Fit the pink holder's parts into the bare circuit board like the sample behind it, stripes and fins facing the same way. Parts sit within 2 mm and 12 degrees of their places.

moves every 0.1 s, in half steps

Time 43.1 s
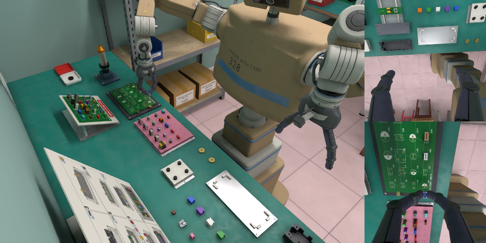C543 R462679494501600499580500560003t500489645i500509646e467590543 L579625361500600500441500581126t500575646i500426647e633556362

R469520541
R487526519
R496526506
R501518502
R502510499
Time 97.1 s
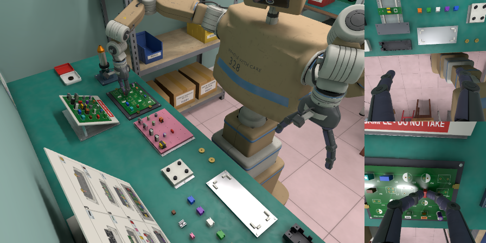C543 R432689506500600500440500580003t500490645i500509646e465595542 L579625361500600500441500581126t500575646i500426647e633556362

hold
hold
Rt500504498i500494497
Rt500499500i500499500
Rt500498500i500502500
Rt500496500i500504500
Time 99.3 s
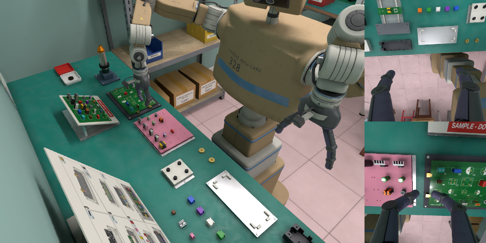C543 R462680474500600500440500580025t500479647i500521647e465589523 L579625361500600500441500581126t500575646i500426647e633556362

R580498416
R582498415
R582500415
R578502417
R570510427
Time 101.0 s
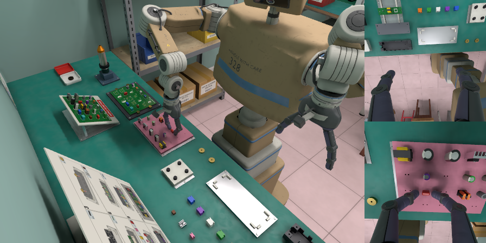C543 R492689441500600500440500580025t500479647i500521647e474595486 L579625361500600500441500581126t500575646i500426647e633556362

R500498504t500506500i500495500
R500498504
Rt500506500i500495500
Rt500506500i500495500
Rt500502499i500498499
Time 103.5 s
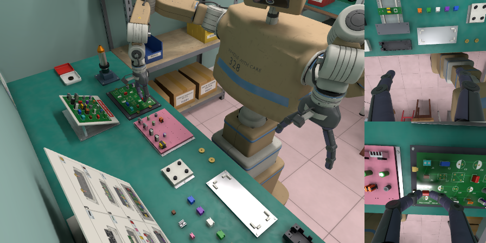C543 R457684486501600500440501580012t500486646i500515646e465592535 L579625361500600500441500581126t500575646i500426647e633556362

R502518504501500502500
R503510501
R502504499
hold
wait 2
R503500501
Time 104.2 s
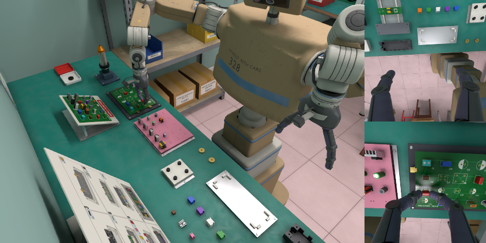C543 R457686486500600500440500580012t500486646i500515646e464594534 L579625361500600500441500581126t500575646i500426647e633556362

R503504501
R503506501
R501506502
R501504502
R501504502
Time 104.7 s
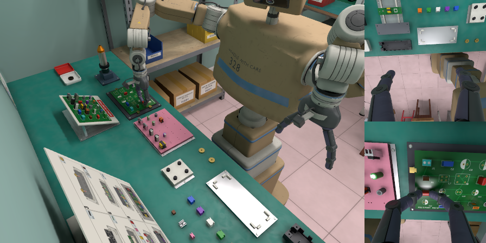C543 R457688486500600500440500580012t500486646i500515646e464595534 L579625361500600500441500581126t500575646i500426647e633556362

hold
R502500499
hold
hold
hold
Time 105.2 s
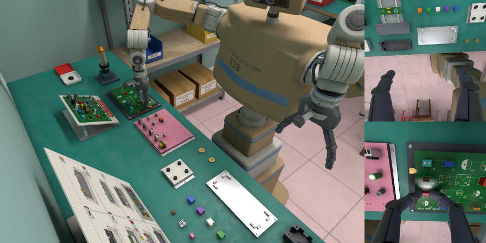C543 R457689486500600500440500580012t500486646i500515646e464595533 L579625361500600500441500581126t500575646i500426647e633556362

Rt500504499i500493498
Rt500501500i500499500
Rt500498500i500502500
Rt500496500i500504500
hold
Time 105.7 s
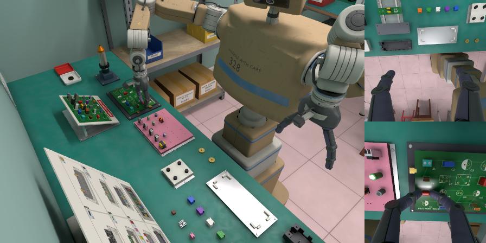C543 R457689486500600500440500580016t500485646i500517647e464595533 L579625361500600500441500581126t500575646i500426647e633556362

Rt500497500
Rt500498500
hold
R501492502t500499500
R503480501
R507468492t500501500i500499500
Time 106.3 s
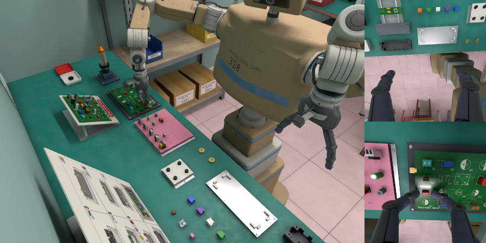C543 R457688486500600500440500580022t500480646i500519647e464594534 L579625361500600500441500581126t500575646i500426647e633556362

R512460479t500501500
R524462458
R537474434
R548486415e505484412
R553494406
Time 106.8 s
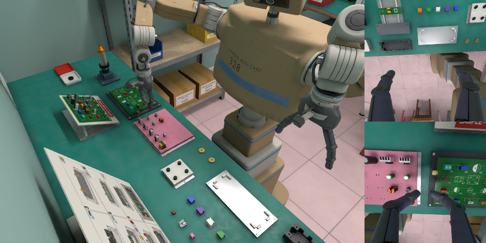C543 R463680474500600500440500580021t500481646i500519646e465589521 L579625361500600500441500581126t500575646i500426647e633556362

R553496406
R556496403
R553498406
R553502406
R546508419
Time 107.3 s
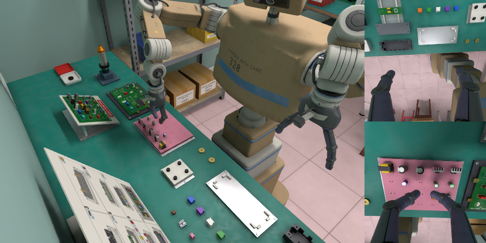C543 R479680445500600501440500580020t500481646i500519646e471590494 L579625361500600500441500581126t500575646i500426647e633556363

R534518440
R521526461
R511530481
R505526496
R501520502
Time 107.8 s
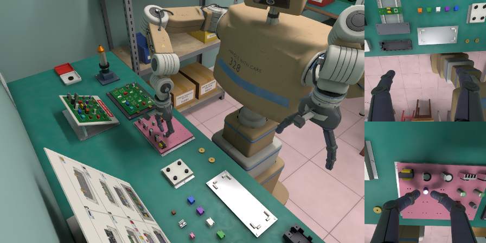C543 R484687435500600501440500580020t500481646i500519646e476595484 L579625361500600500441500581126t500575646i500426647e633556363

R499510503
R502502504
R502498504500500500500
hold
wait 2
R499498503
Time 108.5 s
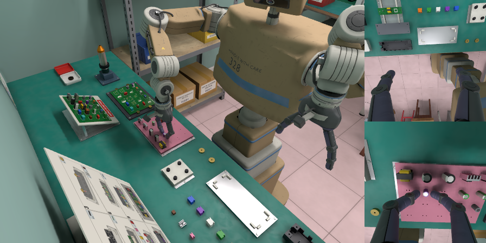C543 R484689435500600500440500580020t500481646i500519646e476596483 L579625361500600500441500581126t500575646i500426647e633556362

R498498505
hold
hold
hold
Rt500505500i500495500
hold
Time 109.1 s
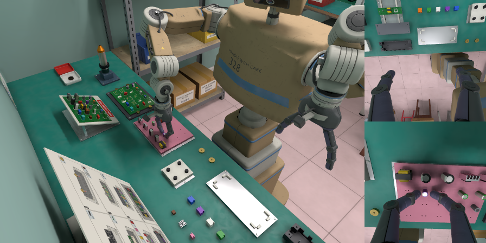C543 R484689436500600500440500580019t500482646i500518647e476596484 L579625361500600500441500581126t500575646i500426647e633556362

Rt500505500i500495500
Rt500505500i500495500
Rt500506500i500495500
Rt500503498i500496498
Rt500505497i500491496
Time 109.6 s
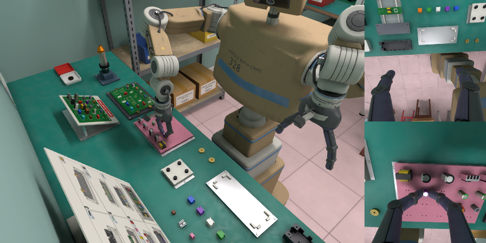C543 R484689436500600500440500580009t500487646i500514647e476596484 L579625361500600500441500581126t500575646i500426647e633556362

Rt500508495i500486493
R501492502i500487494
R501482502t500509497
R499468507500506500500i500488495
R492456517500516500500
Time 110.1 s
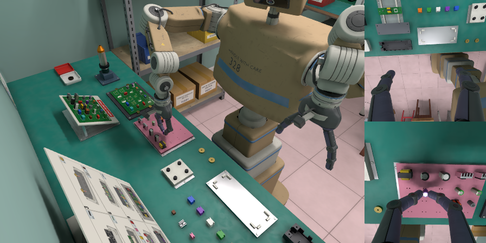C543 R483685436500600500443500582008t500488646i500512646e476594485 L579625361500600500441500581126t500575646i500426647e633556362

R480456534500536500500e489466532
R469464557500564500500e478468552
R458478575500586500500e471480569
R450490586500600500500e468488582
R446496592500608500500e469500585
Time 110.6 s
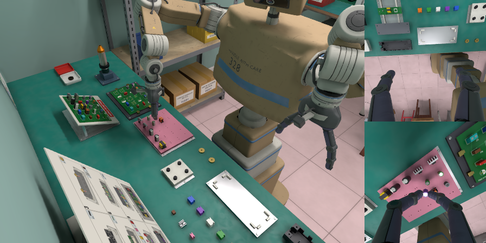C543 R473678454500600500511500599008t500488646i500512646e469587501 L579625361500600500441500581126t500575646i500426647e633556362

R445498594500614500500e474504590
R445498594502612499500e483500585
R446498596502612499500e489502585
R447498594500612500500e494508585
R448498591500612500500
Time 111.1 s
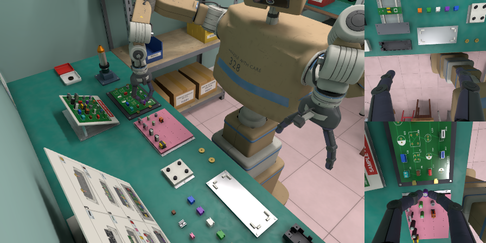C543 R459678476500600500587500550008t500488646i500512646e465588526 L579625361500600500441500581126t500575646i500426647e633556362

R447498594500612500500e504512578
R445498594503612501500e508506569
R446498592503612501500e511504561
R449498588500608500500
R455502579500596500500
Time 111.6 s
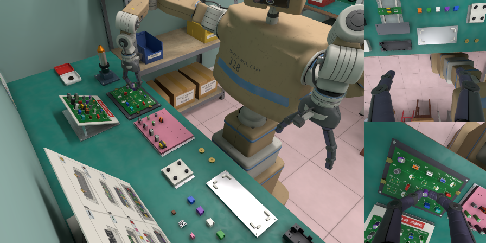C543 R445678501500600499587499451008t500488646i500512646e467591546 L579625361500600500441500581126t500575646i500426647e633556362

R464512564503576501500
R477520540503548501500
R490526520501524502500
R499524507501508502500
R503518501
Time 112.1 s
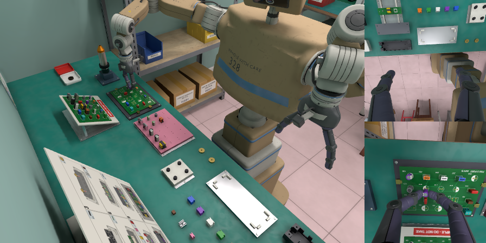C543 R439685511500600500560500420008t500488646i500512646e468596551 L579625361500600500441500581126t500575646i500426647e633556362

R502510499
hold
hold
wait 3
R504496498
R505496497
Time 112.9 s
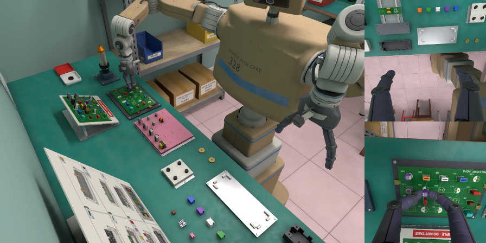C543 R439686510500600500560500420008t500488646i500512646e468597551 L579625361500600500441500581126t500575646i500426647e633556362

hold
hold
hold
R503500501
R501504502
R500506500
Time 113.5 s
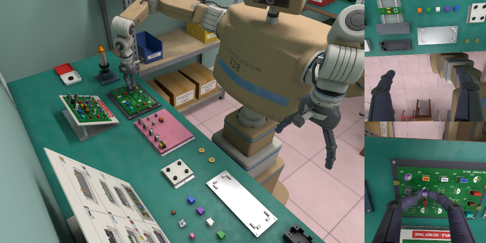C543 R439687510500600500560500420008t500488646i500512646e468597551 L579625361500600500441500581126t500575646i500426647e633556362

R502506499
R503506501
R503504501
hold
R501504502
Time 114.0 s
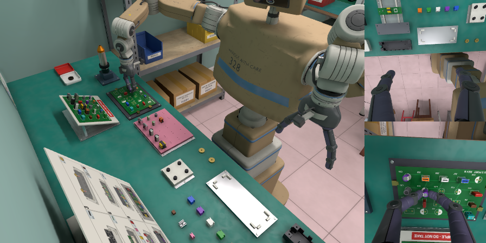C543 R439688510500600500560500420008t500488646i500512646e467598550 L579625361500600500441500581126t500575646i500426647e633556362

hold
hold
R504502503t500509496i500489496
R502498504
R502494504
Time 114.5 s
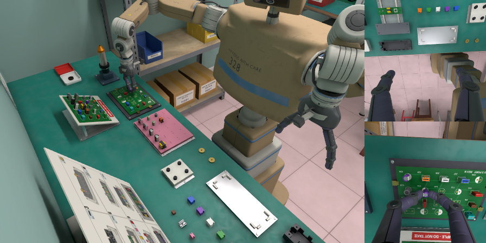C543 R439688510500600500560500420008t500488646i500513646e467598550 L579625361500600500441500581126t500575646i500426647e633556362

R502496504
R503500501
R503502501
R503502501
hold
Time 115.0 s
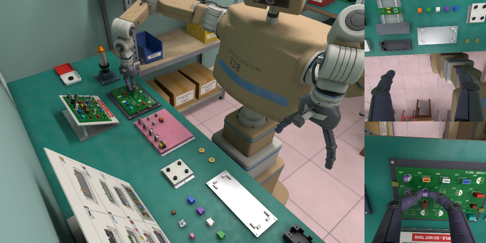C543 R439689511500600500560500420008t500488646i500513646e468598551 L579625361500600500441500581126t500575646i500426647e633556362

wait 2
Rt500504498i500494498
Rt500501500i500499500
Rt500498500i500502500
Rt500496500i500504500
hold
Rt500497500
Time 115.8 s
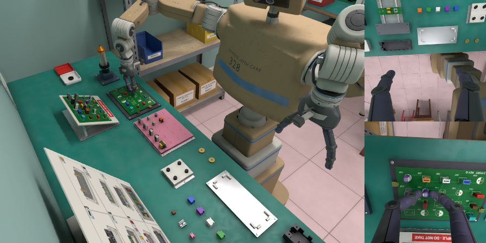C543 R439689511500600500560500420014t500485646i500516646e468598551 L579625361500600500441500581126t500575646i500426647e633556362

Rt500498500
hold
Rt500499500
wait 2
R502486499
R505474496t500495500i500504500
R515464484
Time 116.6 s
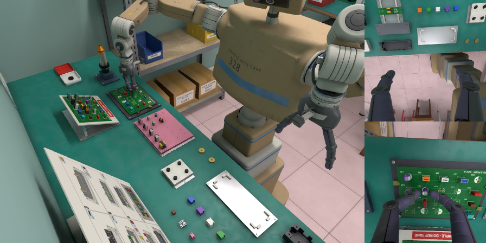C543 R439687510500600500560500420019t500482646i500518646e468597551 L579625361500600500441500581126t500575646i500426647e633556362

R527460468i500504500e499474483
R546468443
R564480421
R575490407
R578494399e487480416
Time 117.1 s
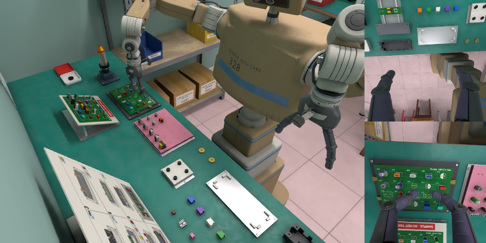C543 R452680493499600501560501420028t500477646i500522647e466592541 L579625361500600500441500581126t500575646i500426647e633556362

R578498399e492474404
R581498400e498482397
R578498403e503494399
R572500409e509498403
R560510425e510508418
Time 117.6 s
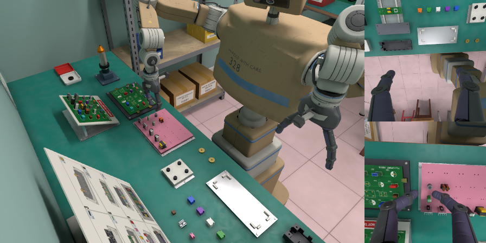C543 R472680466499600501560501420028t500477646i500522647e466588514 L579625361500600500441500581126t500575646i500426647e633556362

R546520443e510514433
R526526470
R509526491
R504522500
R501514502
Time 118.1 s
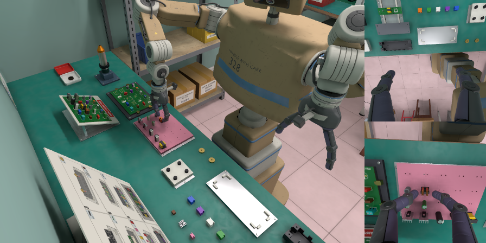C543 R479686458500600501560501420028t500477646i500522647e467592504 L579625361500600500441500581126t500575646i500426647e633556362

R499508503
hold
hold
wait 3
R500498504
hold
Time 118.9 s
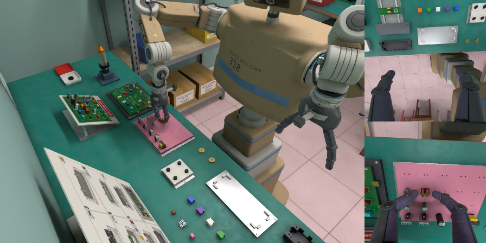C543 R479688458500600500560500420028t500477646i500522647e467593504 L579625361500600500441500581126t500575646i500426647e633556362

hold
hold
Rt500505500i500495500
hold
Rt500505500i500495500
Rt500505500i500495500
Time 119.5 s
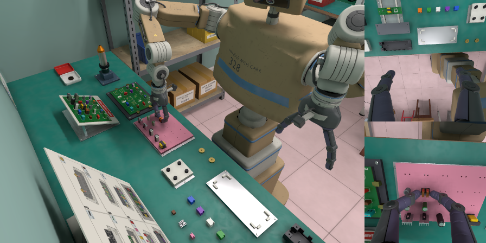C543 R479688458500600500560500420018t500482646i500518647e467593504 L579625361500600500441500581126t500575646i500426647e633556362

Rt500505500i500495500
Rt500502499i500497499
Rt500504498i500492497
Rt500507496i500487494
Rt500508497
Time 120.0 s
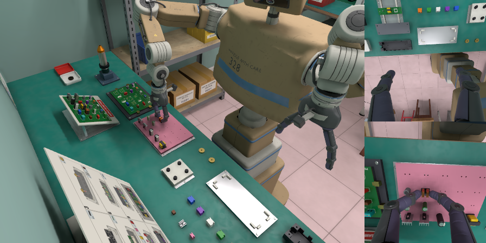C543 R479688458500600500560500420015t500484646i500516646e467593504 L579625361500600500441500581126t500575646i500426647e633556362

Rt500509497i500487495
hold
hold
R501486502
R500474504
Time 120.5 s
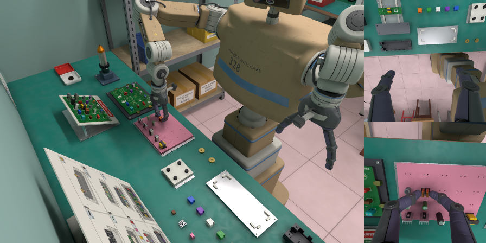C543 R479687458500600500560500420015t500484646i500516646e467593504 L579625361500600500441500581126t500575646i500426647e633556362

R492460511
R481454520
R461460538
R439472558
R424484573
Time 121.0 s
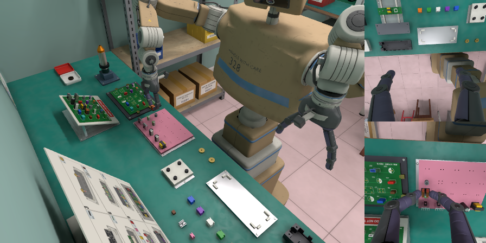C543 R470678466500600500560500420015t500484646i500516646e466587515 L579625361500600500441500581126t500575646i500426647e633556362

R415494582e495498578
R415500582e498502567
R416500580500500500500e501504559
R431508564
R452516547
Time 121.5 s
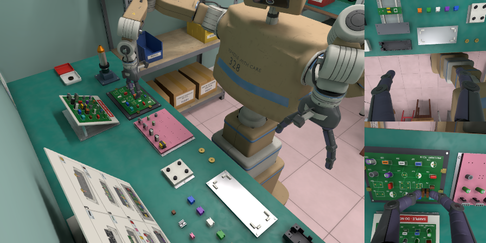C543 R447679487501600499560499420015t500484646i500516646e465589533 L579625361500600500441500581126t500575646i500426647e633556362

R473524528
R488528512
R499522503
R503514501
hold
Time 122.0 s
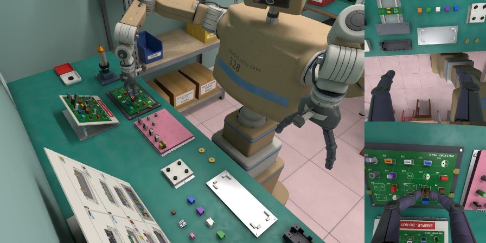C543 R444685490500600500560500420015t500484646i500516646e465592535 L579625361500600500441500581126t500575646i500426647e633556362

R502500499
hold
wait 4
R504496500
hold
hold
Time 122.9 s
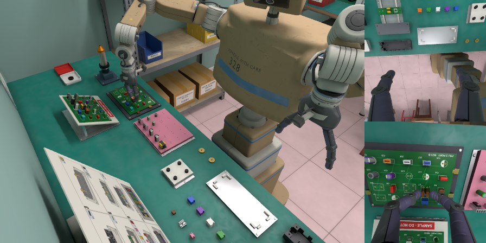C543 R444685490500600500560500420015t500484646i500516646e464592534 L579625361500600500441500581126t500575646i500426647e633556362

hold
R501500502
R502506499
R502508499
R503506501
R501504502
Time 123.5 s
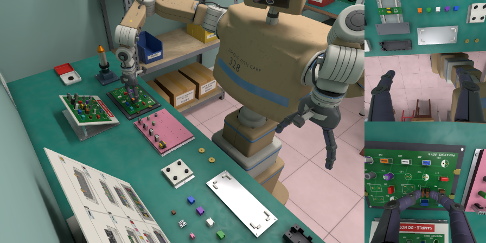C543 R444687489500600500560500420015t500484646i500516646e464593534 L579625361500600500441500581126t500575646i500426647e633556362

R501504502
hold
R503500501
hold
hold
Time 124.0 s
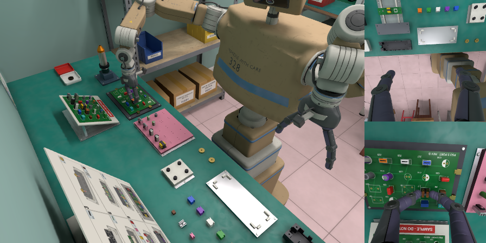C543 R444688489500600500560500420015t500484646i500516646e464594534 L579625361500600500441500581126t500575646i500426647e633556362

hold
Rt500505498i500494498
Rt500499500i500499500
Rt500498500i500502500
Rt500496500i500504500
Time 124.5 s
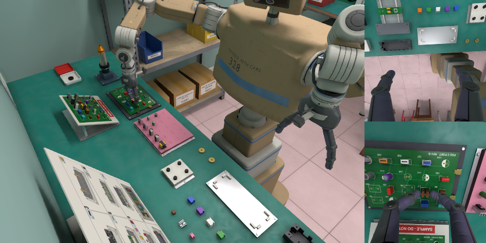C543 R444688489500600500560500420019t500482646i500517646e464594534 L579625361500600500441500581126t500575646i500426647e633556362

hold
Ri500502500
Rt500499500i500501500
Rt500499500i500501500
R503492501
R503482501
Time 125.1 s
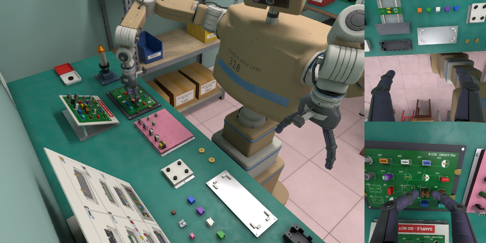C543 R445687490500600500560500420025t500479646i500521646e464594534 L579625361500600500441500581126t500575646i500426647e633556362

R505470496500502500500t500502499i500497499
R511462486500506500500t500506498i500492497
R528464465500514500500t500502500i500498500
R547478440500526500500t500503499i500495499
R561488418500534500500t500499501i500501501e499492432
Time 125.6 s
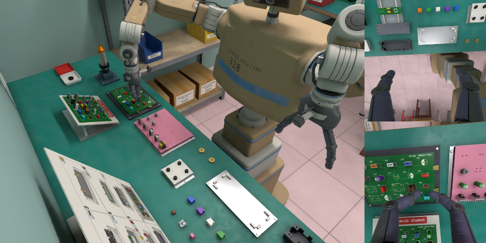C543 R450680482500600500551500414017t500482645i500516645e464590529 L579625361500600500441500581126t500575646i500426647e633556362

R570496405500538500500t500499501i500502501e502494415
R575498401500540500500t500498501
R573502406500540500500
R561510423499534498500
R542520445497524499500
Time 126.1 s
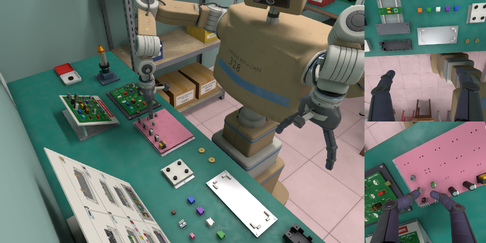C543 R469682455500600501516501401020t500481646i500518646e467591506 L579625361500600500441500581126t500575646i500426647e633556362

R525526468497516499500
R510530489
R504528500
R501520502
R500510504
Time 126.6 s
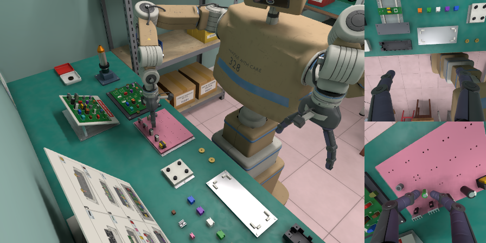C543 R471689452500600500511500401020t500481646i500518646e467597501 L579625361500600500441500581126t500575646i500426647e633556362

hold
R501498502
hold
R501498502
hold
hold
R500498504
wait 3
Rt500505500i500496500
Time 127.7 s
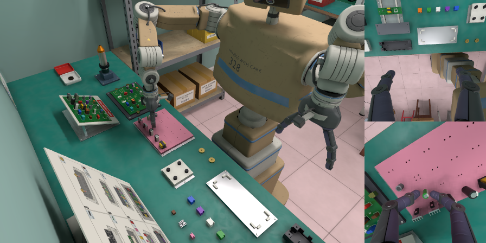C543 R471690453500600500512500401020t500481646i500518646e467597501 L579625361500600500441500581126t500575646i500426647e633556362

hold
Rt500505500i500496500
Rt500505500i500496500
Rt500505500i500496500
Rt500501500i500498500
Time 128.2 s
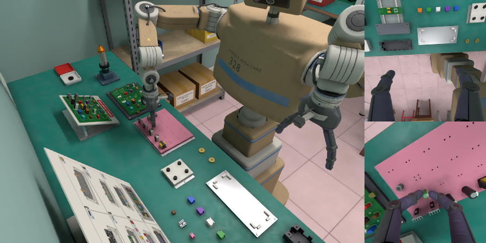C543 R471690453500600500512500401010t500487646i500514647e467597501 L579625361500600500441500581126t500575646i500426647e633556362

Rt500503498i500493497
Rt500506497i500488495
R501492502t500508496i500487494
R501482502t500509496
R499468507500490500500i500488495
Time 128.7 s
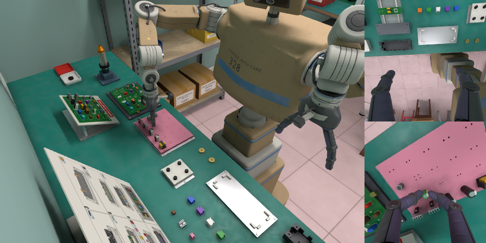C543 R471688452500600500512500401008t500488646i500512646e467597502 L579625361500600500441500581126t500575646i500426647e633556362

R498456514500474500500t500508497e503464512
R497456526500450500500
R495464536500424500500
R492478544500406500500
R491490546500396500500
